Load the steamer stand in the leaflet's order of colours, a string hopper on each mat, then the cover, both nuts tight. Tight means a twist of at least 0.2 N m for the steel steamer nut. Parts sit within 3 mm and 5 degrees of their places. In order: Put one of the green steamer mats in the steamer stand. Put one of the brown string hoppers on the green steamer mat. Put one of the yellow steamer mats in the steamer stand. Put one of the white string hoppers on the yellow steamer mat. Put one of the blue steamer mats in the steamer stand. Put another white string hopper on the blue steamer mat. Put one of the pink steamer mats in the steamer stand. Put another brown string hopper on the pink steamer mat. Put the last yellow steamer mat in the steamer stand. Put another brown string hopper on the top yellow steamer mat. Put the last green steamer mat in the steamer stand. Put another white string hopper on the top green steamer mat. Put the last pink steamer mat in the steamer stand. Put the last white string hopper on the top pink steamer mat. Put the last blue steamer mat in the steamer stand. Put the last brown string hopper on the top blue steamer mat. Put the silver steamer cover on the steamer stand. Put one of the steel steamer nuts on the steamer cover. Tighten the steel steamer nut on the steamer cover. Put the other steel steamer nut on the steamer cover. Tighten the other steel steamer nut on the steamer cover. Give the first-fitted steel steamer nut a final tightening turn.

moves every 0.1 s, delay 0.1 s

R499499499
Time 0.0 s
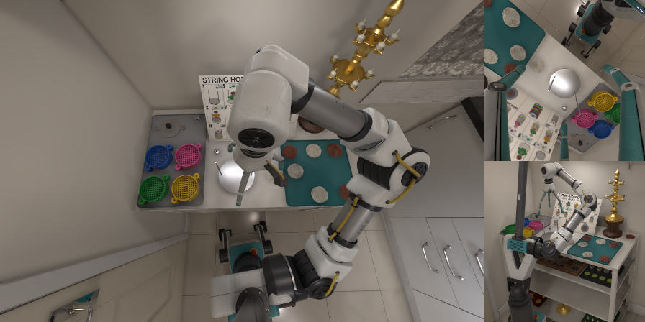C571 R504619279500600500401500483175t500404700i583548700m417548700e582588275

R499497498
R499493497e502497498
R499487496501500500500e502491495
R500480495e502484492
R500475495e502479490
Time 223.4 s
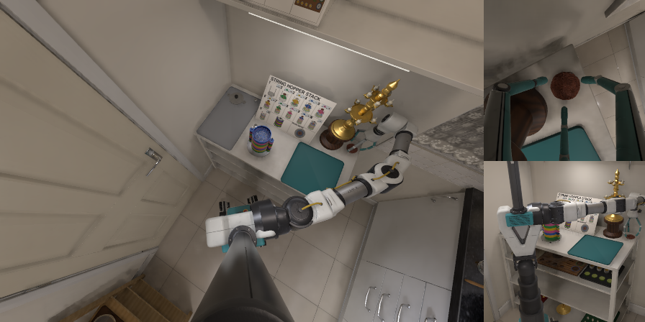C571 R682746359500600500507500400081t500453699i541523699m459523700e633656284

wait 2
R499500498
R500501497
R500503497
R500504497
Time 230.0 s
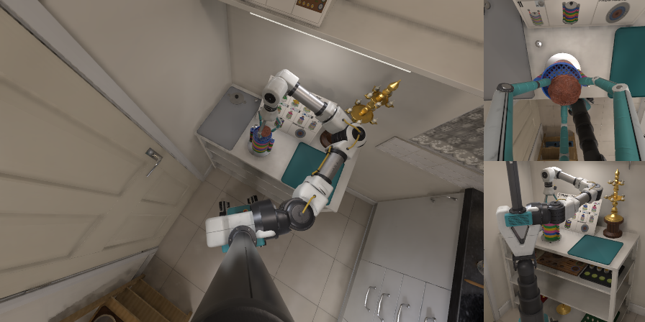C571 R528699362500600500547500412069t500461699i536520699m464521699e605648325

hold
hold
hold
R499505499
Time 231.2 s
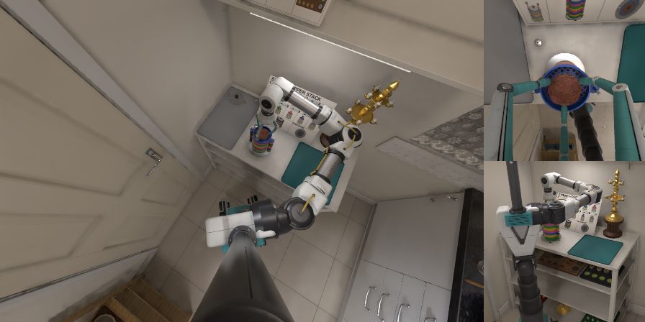C571 R527708364500600500547500412069t500461699i536520699m464521699e605652325

Rt500499500i501500500m499500500
R499499498t500498500i501500500m499501500
Rt500498500i502501500m499501500
Rt500498500m498501500
Rt500498500m499501500
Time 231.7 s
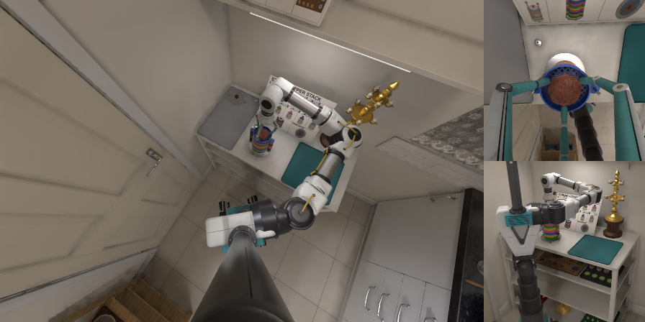C571 R527709363500600500547500412073t500459699i537521699m462522699e605652325

Rt500498500
hold
hold
R500491499
R500482499
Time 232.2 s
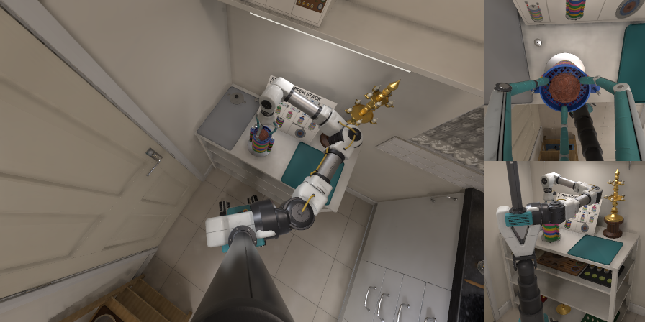C571 R527709363500600500547500412076t500456699i538522699m461522699e605652325

R499469499
R499461498
R498460499e499478500
R499466499e500477499
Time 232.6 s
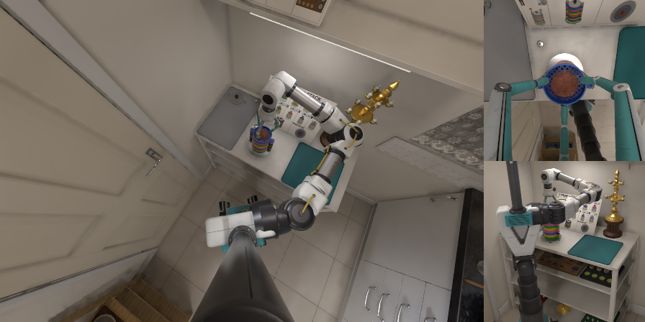C571 R527700363500600500547500412076t500456699i539522699m461522699e604650325

R499477498e501481497
hold
hold
hold
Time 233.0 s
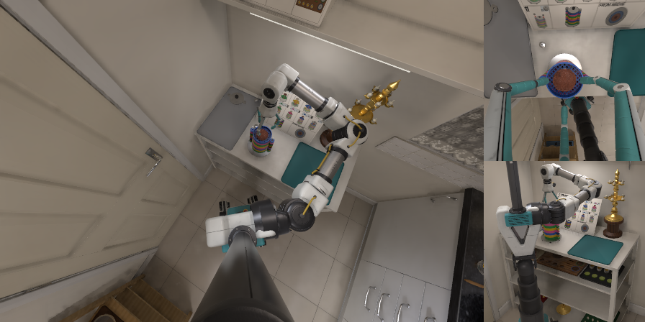C571 R527693363500600500547500412076t500456699i539522699m461522699e604643325

hold
hold
B502502500
B507508500
B515518500
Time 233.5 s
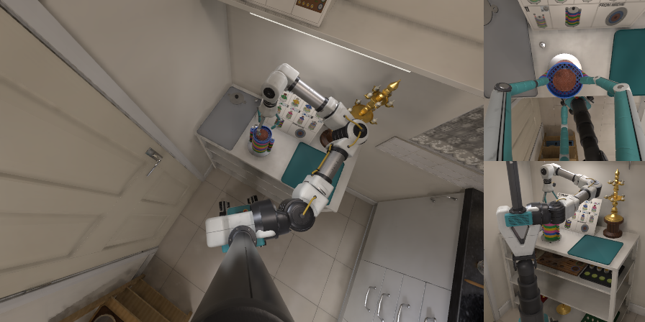C571 R527693364500600500547500412076t500456699i539522699m461522699e603643325

B523528500
R492498500 B529536500
B534542501
B538546501
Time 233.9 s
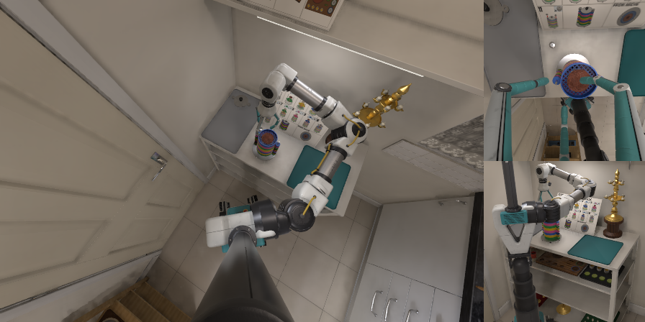C571 R524693363500600500547500412076t500456699i539522699m461522699e598642326

B541549500
B542549500
B540547501
B537544501
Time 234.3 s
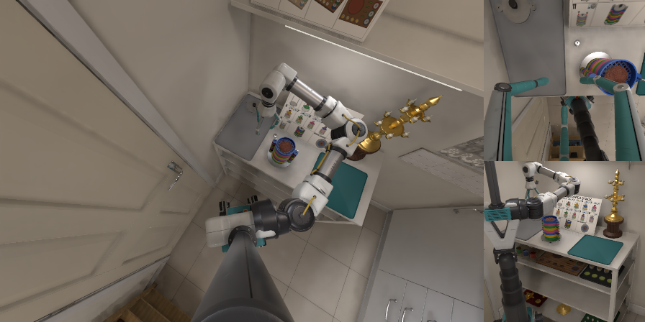C571 R526692363500600500547500412076t500456699i539522699m461522699e602642326

B533540501
B528533500
B521525500
B513516500
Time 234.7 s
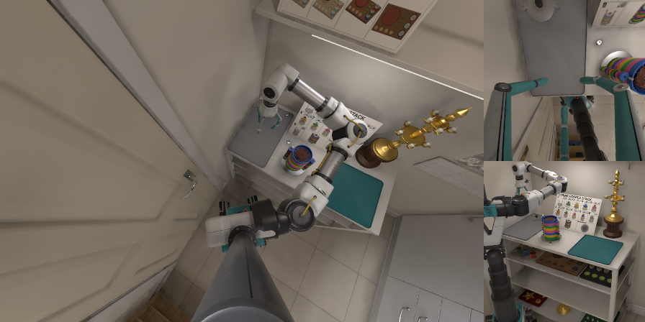C571 R528692363500600500547500412076t500456699i539522699m461522699e606643325

hold
hold
hold
hold
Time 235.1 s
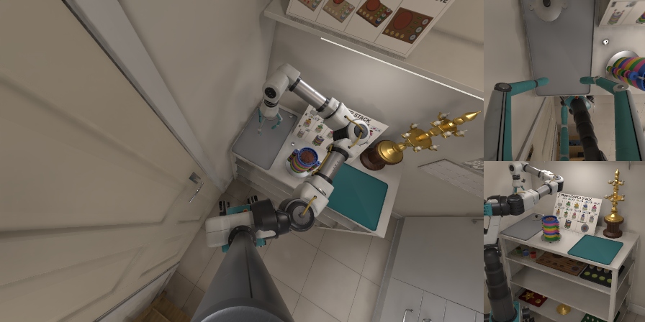C571 R529692364500600500547500412076t500456699i539522699m461522699e607643325

hold
hold
hold
hold
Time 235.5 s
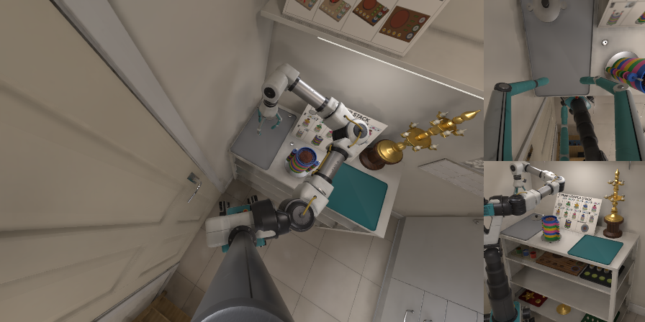C571 R527693364500600500547500412076t500456699i539522699m461522699e603643325

hold
hold
R501503505500502500500t500502500i497499500m502499500
R504508514500506500500t500508500i492496500m507496500
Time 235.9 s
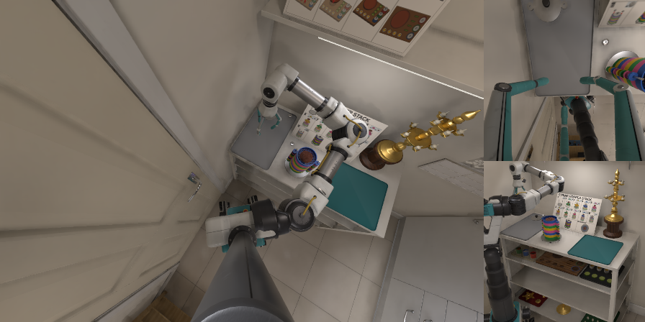C571 R527692364500600500547500412076t500456699i538522699m461522699e603643325

R508517528500511500500t500512500i489494500m510494500
R513525540500515500500t500511500i490494500m510494500
R516531549500518500500t500502500i496498499m504498499
R518535554501520500500t500506499i491495498m509495498
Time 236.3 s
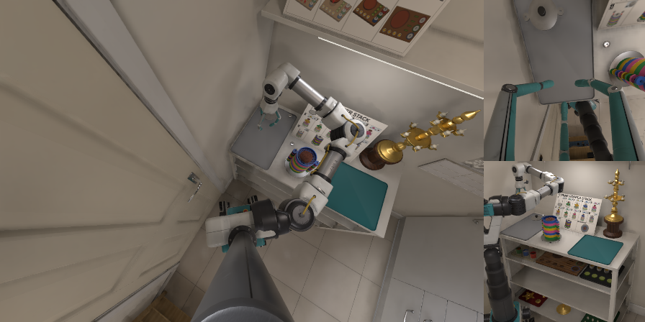C571 R530698373500600499536499407050t500469699i527515700m472516699e603645326

R519536557501522500500t500499500i499500500m500500501
R519536558501522499500t500504500i496498500m504498500
R519536558501522499500t500500501i503502501m499501501
R518537558501522499500
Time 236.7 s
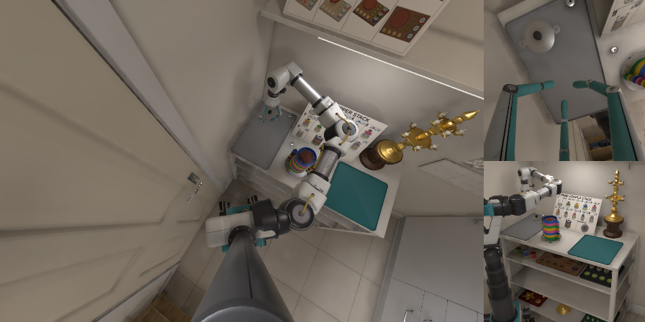C571 R536710392500600499512499401043t500471699i523513699m476514699e599649329

R519537558502522500500
R518537558502522500500m499500500
R519536558502522500500
R517537555501521499500
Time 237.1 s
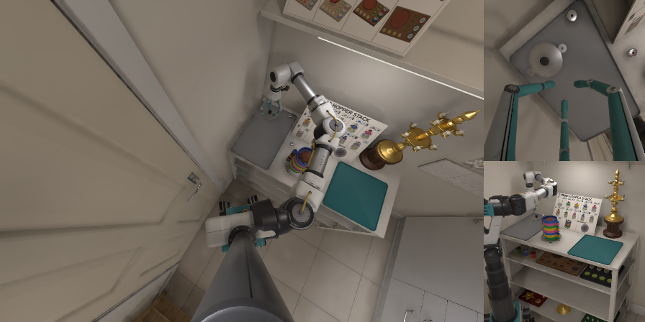C571 R542723411500600499488499401046t500471700i525515699m475515699e590653334

R515536546501518499500
R511536535502514499500
R507532522502509499500
R503527512
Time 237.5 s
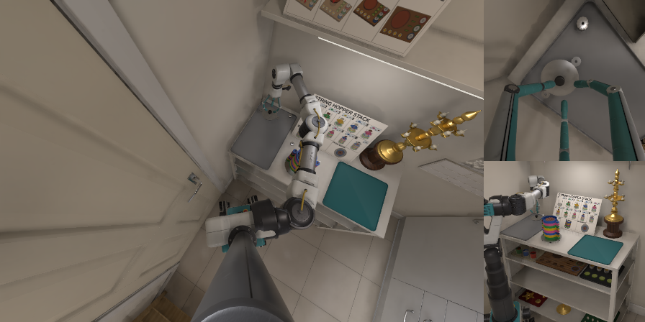C571 R547734425500600498470498405046t500471700i525515699m475515699e576658340

R501518505
hold
hold
R499499498
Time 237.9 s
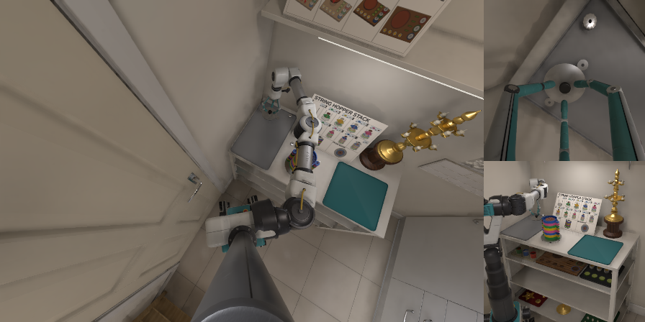C571 R548741428500600499466500406046t500471700i525515699m475515699e571661342

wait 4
R498498497
hold
hold
hold
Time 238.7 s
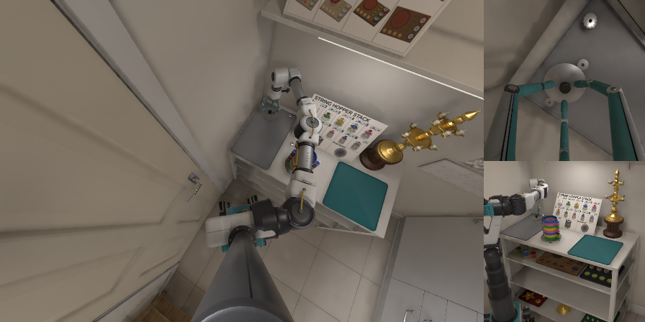C571 R548741428500600500466500406046t500471700i525515699m475515699e571661341

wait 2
R499501497
R499503497
R499505497
R500505497
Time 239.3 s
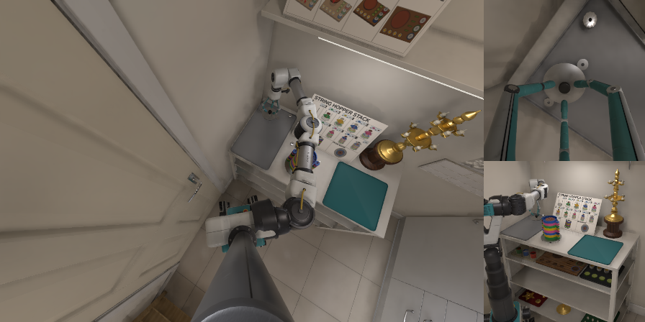C571 R548742428500600500466500406046t500471700i525515699m475515699e571662341

R499505498
R499504498
R499504498
R499503498
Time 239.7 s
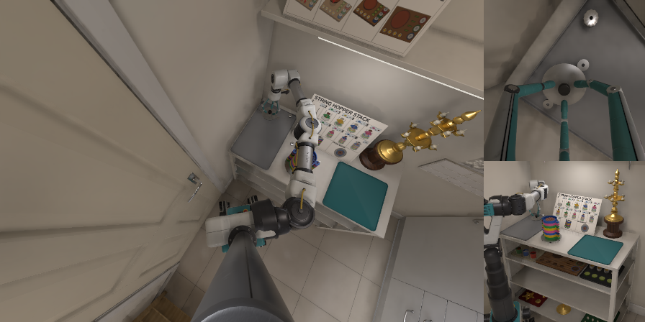C571 R548744428500600500466500406046t500471700i525515699m475515699e571663341

hold
hold
R499499498
Rt500506500i496497500m505497500
Rt500511500i491494500m509495500
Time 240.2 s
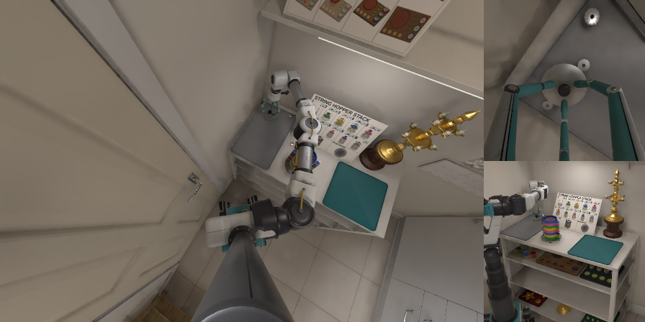C571 R548745428500600500466500406046t500471700i525515699m475514699e571663341

Rt500512500i490494500m510494500
Rt500505500i496498500m504498500
Rt500500499i496498500m504498500
Rt500507498i492496498m508496498
Rt500518494i479488492m521488492
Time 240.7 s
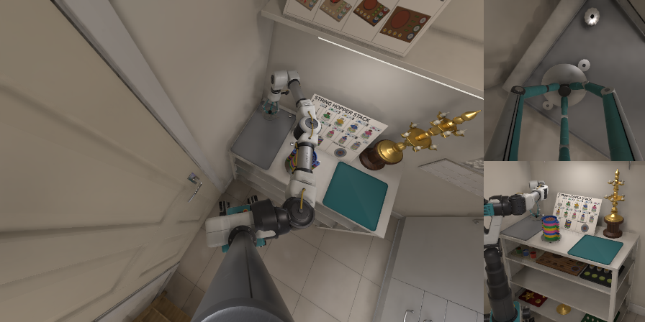C571 R548745428500600500466500406025t500482700i516509700m484510700e571663341

Rt500528489i467481483m533481483
Rt500528489i466480482m535479482
Rt500525490i468481484m532480484
Rt500524491i468482485
Ri469482485m531481485
Ri469483485
hold
R499497498
R499490498
R500481497
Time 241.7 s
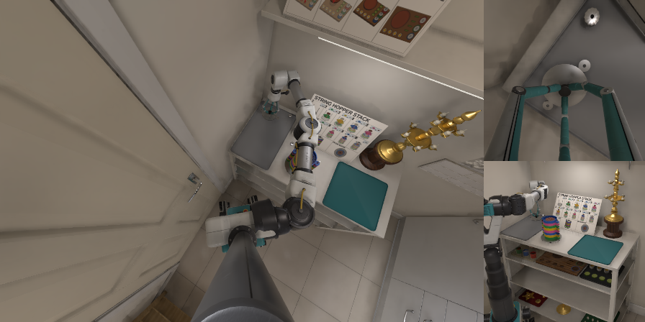C571 R548745428500600500466500406020t500485698i514508699m485509699e571663341

R501466493t500523492
R504454486
R509449472
R515449460500501500500
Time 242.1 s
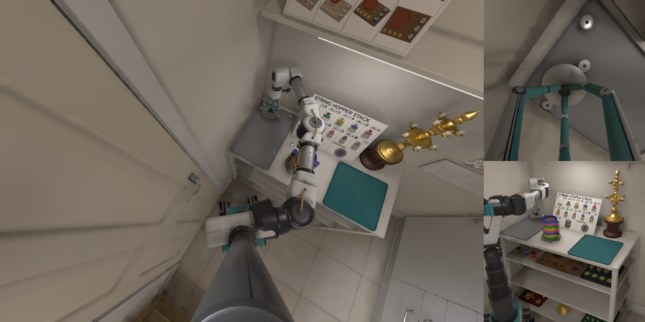C571 R548737427500600500466500406020t500485698i514509699m485509699e575659340

R519453450i470484486m530482486
R521456446
R521458443
R521458443t500522492e549485465
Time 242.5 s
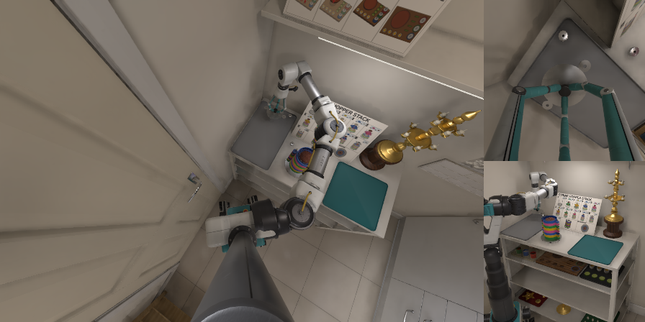C571 R554722413500600501465501406020t500485698i514509699m485509699e593654332

R521459443
R520459443499501500500t500521492i471484486m529483486
R521460442
R521462441i470484486m531482485
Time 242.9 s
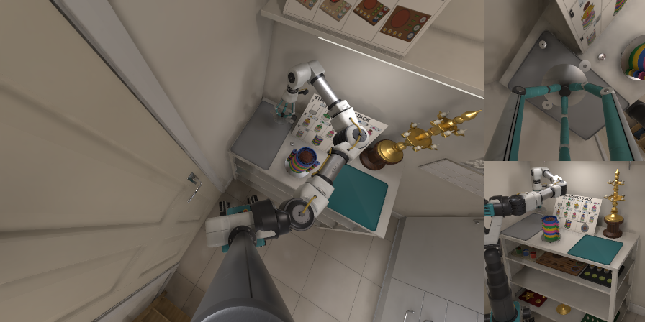C571 R561709396501600501465502406020t500485698i514509699m485509699e609648321

R522466440t500522492
R523470438498501501500
R524475436
R524480435
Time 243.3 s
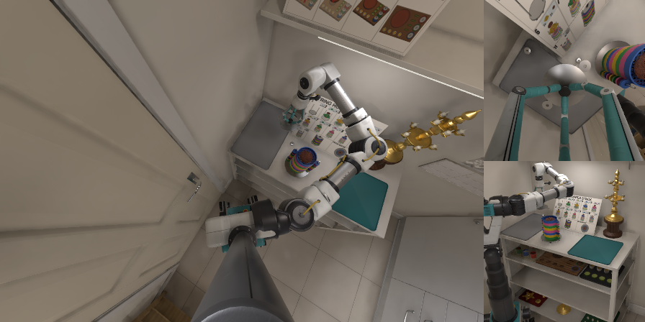C571 R567699379500600502465502406020t500485698i514509699m485509699e621646308

R524486434499501500500
R524491433
R525495433
R525497433
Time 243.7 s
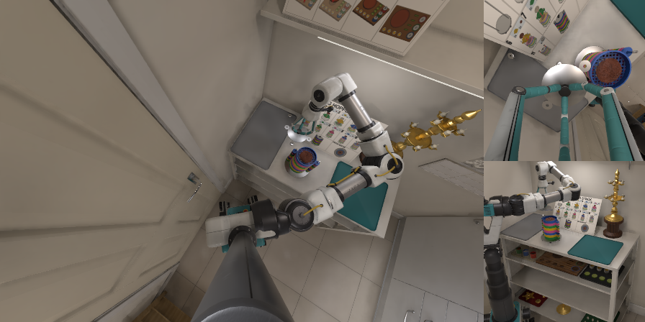C571 R576693356500600501463501407020t500485698i514509699m485509699e631648291

R524499436
R521501441499501500500
R516505455
R510509469
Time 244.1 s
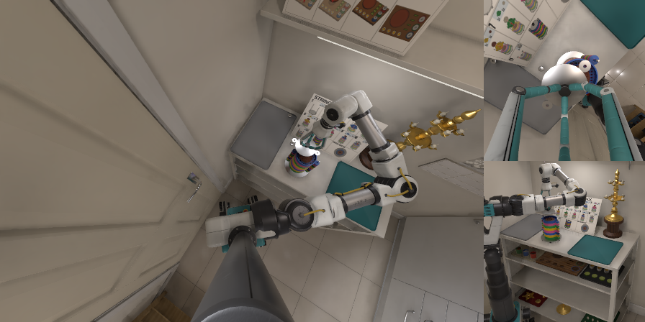C571 R584693336500600501463501407020t500485698i514509699m485509699e638650271

R504508484m531483485
hold
hold
R499499498
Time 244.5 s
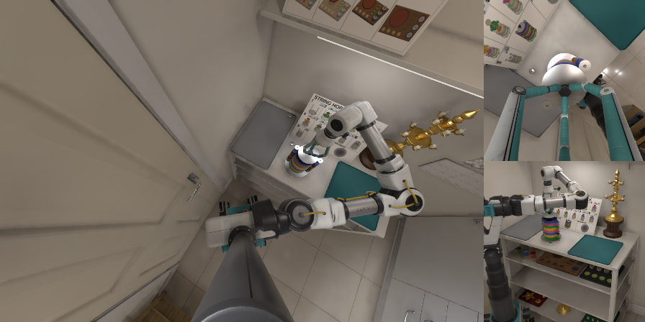C571 R587695329500600501462500407020t500485698i514509699m485509699e639651263

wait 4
R499499500
hold
hold
hold
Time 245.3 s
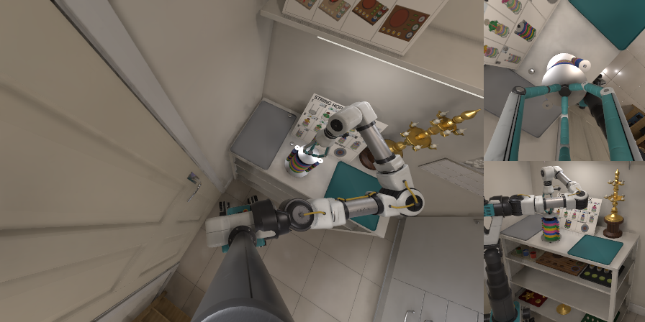C571 R587696329500600500462500407020t500485698i514509699m485509699e639651263

hold
R499498499500499500500
R499499499
R499501499500498500500
R499503499
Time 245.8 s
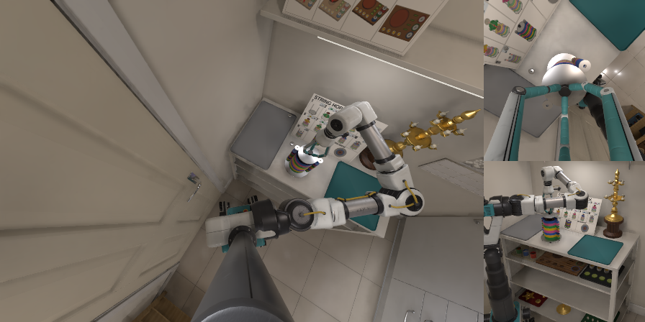C571 R587696329500600500463500407020t500485698i514509699m485509699e639651263

R499505499
R498505499
R498506499
R498505499
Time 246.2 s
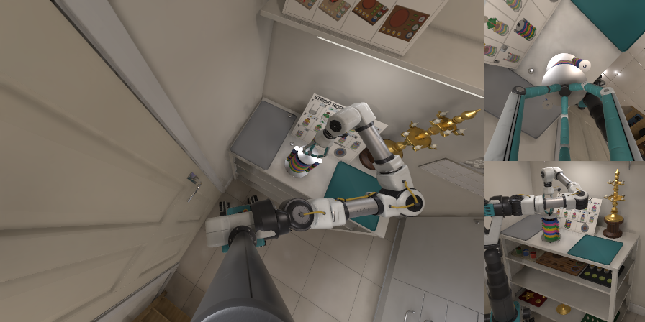C571 R587698329500600500464500407020t500485698i514509699m485509699e639651262

R499506498t500521492i469485486m532483485
R499505498
R499506499
R499505499
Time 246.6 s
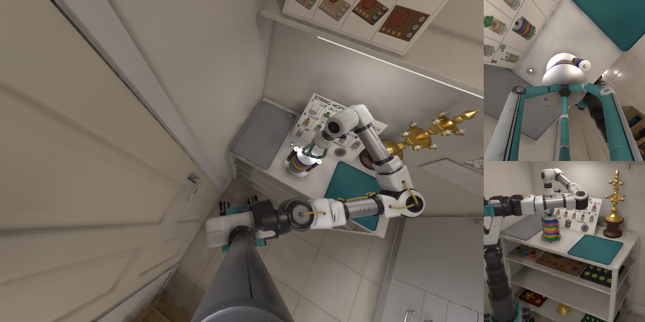C571 R587700329500600500464500407020t500485698i514509699m485510699e639651261

R499504499
hold
hold
hold
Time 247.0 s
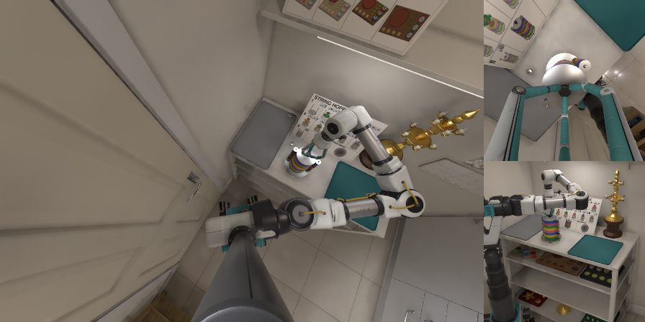C571 R587702329500600500464500407020t500485698i514509699m485510699e639651261

R499499499t500516494i476488489m525487489
Rt500506498i492496497m509496497
Rt500499500i501500500m499500500
Rt500499500i501500500m499500500
Rt500498500i501501500m499500500
Rt500498500i501501500m499501500
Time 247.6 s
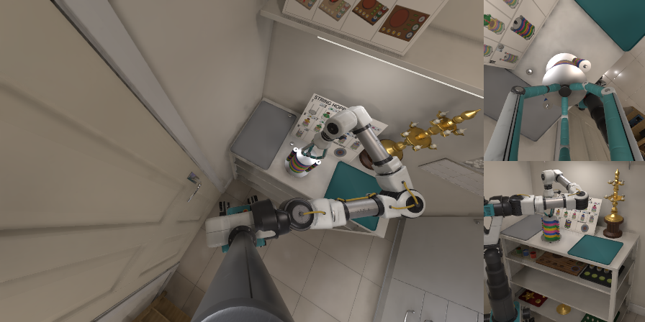C571 R587702329500600500464500407025t500483698i516511699m483511699e639651261

Rt500494500i505503500m496503500
Rt500493501i506503500m494503500
Rt500494501i505502500
Ri502500500m498500500
Rt500498500
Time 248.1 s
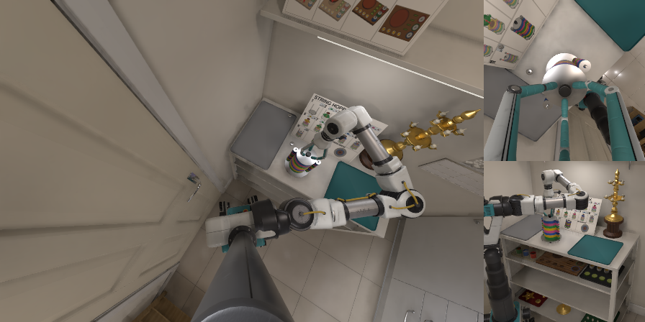C571 R587702329500600500464500407039t500476699i522514699m478514700e639651261

R499494498
R499488498
R499484499
R498483499
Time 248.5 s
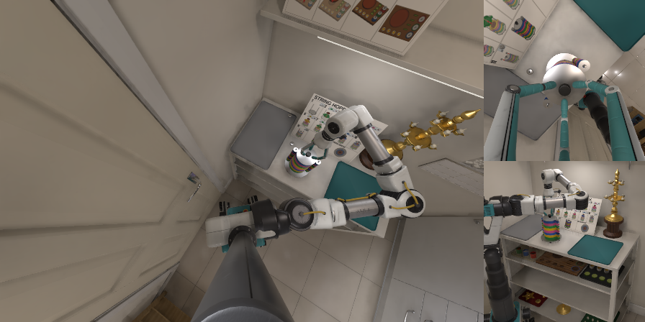C571 R587700329500600500464500407040t500474699i523513699m477513700e639651261

R498487499
hold
hold
hold
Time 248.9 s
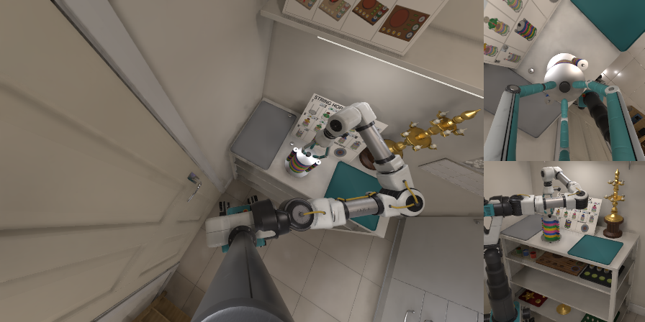C571 R587697329500600500464500407040t500474699i523513699m477513700e639650262

hold
R498497504500497500500t500497500i503501500m497501500
R498496510500494500500
R496496521500490500500m498501500
R495499531500485499500i501501500
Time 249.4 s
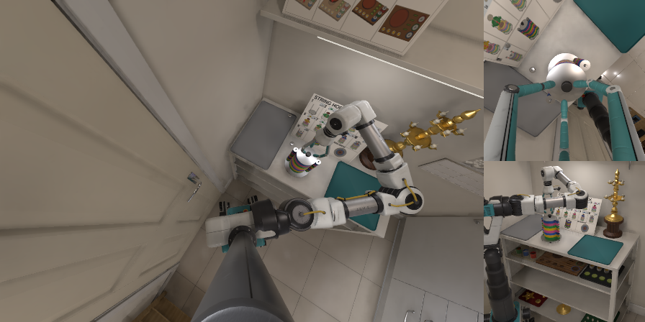C571 R587696331500600500468500405046t500471699i525514699m475514700e639650264

R494504539500481499500
R494510543500479500500
R493521545501478500500
R493532544501478500500e492501529
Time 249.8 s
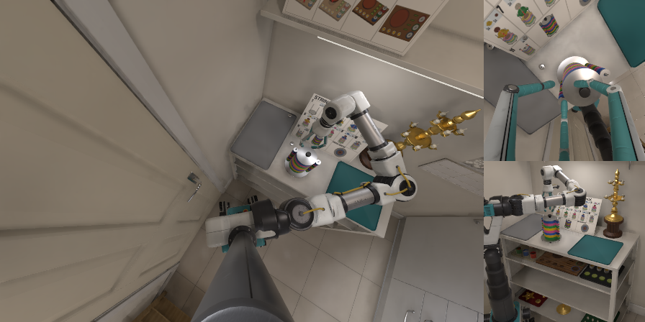C571 R585698343500600499488499401046t500471699i526515699m475514700e637650275

R494543541501479500500e493502524
R495551536501482500500e494504520
R495557530501485500500e494506517
R496560526501487500500e494509515
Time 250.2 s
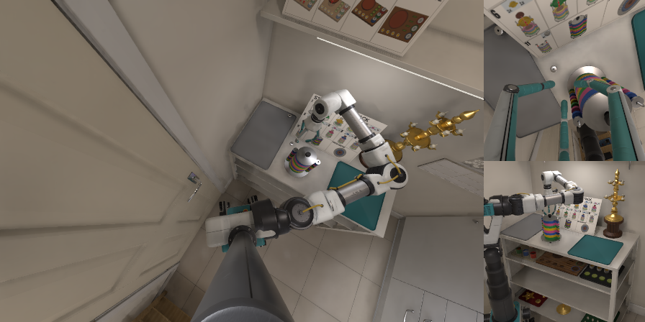C571 R583713357500600499511499401046t500471699i526515699m475514700e634651284

R496560523502488500500e494508515
R497558520502489500500e494510513
R497551515501491500500
R498545510501494500500
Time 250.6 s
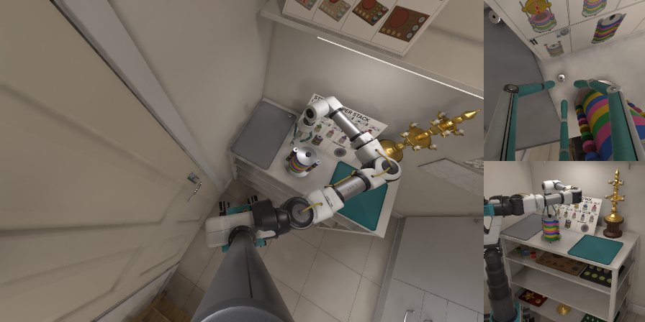C571 R582732365500600499524499403046t500471699i526515699m475514700e631653290

R498536506
R499528502
R499516500501499500500
hold
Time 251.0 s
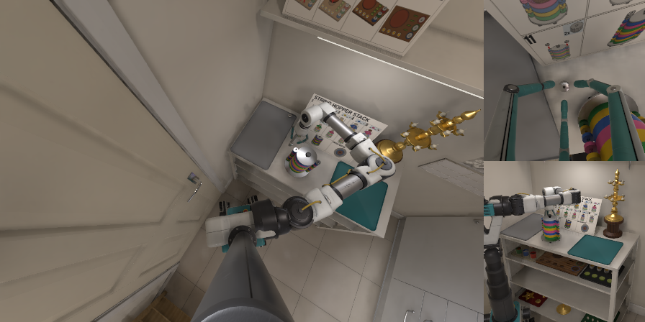C571 R582744367500600499528500404046t500471699i526515699m475514700e630656293

hold
R499500499
R499499499
hold
R499499499
R498502498
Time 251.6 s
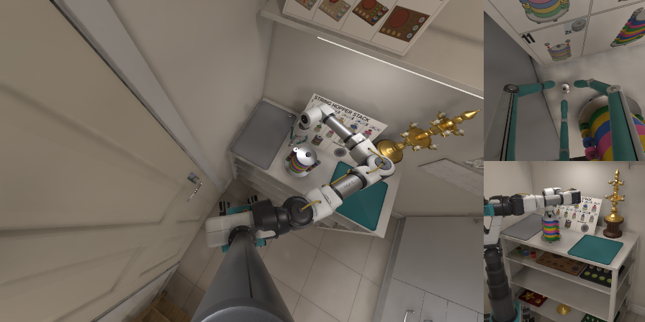C571 R582746367500600500528500404046t500471699i526515699m475514700e630657293

R498504498
R498505498
R498505498
R499505499
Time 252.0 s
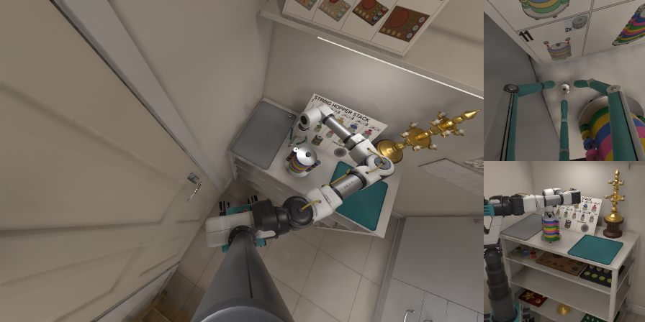C571 R582747367500600500528500404046t500471699i526515699m475514700e630657293

R499506499
R499506499
R499505498
hold
